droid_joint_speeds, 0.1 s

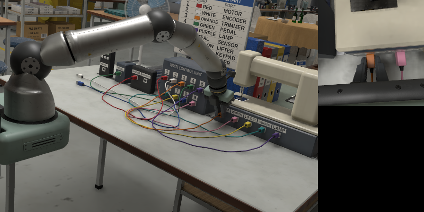R joints 37 65 32 64 -31 31 -4, 771 -233 848, 48 0 -88, 0 -100 0, 15. Torso joints 515. Base. Camera -615 -978 1364, 75 58 -32, 64 -76 14

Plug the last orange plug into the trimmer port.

[0.00, 0.00, 0.00, 0.00, 0.00, 0.00, 0.00, 0.73, 0.000, 0.000, 0.000, 0.00]
